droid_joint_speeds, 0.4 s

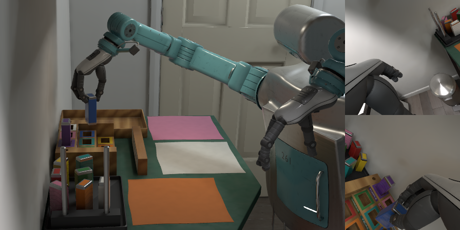R joints 134 77 -93 96 86 -78 20, 570 -447 983, 0 0 -100, 100 -1 0, 19, tips 16 29 124, 22 63 125, 5 63 125. L joints 148 61 -80 134 100 -98 73, 418 221 1043, 0 0 -100, -100 0 0, 96, tips 15 12 123, 21 -106 124, 4 -106 125. Torso joints 132. Base. Camera 1034 893 1416, -45 -83 -32, -88 47 4

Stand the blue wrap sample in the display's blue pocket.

[0.00, 0.04, 0.00, 0.00, -0.25, -0.13, 0.40, 0.96, 0.000, 0.000, 0.000, 0.000, 0.000, 0.000, 0.000, 0.000, 0.000, 0.00, 0.00, 0.00, 0.00, 0.00, 0.00, 0.00, 0.00, 0.000, 0.000, 0.000, 0.000, 0.000, 0.000, 0.000, 0.000, 0.000, 0.000, 0.000, 0.000, 0.000]
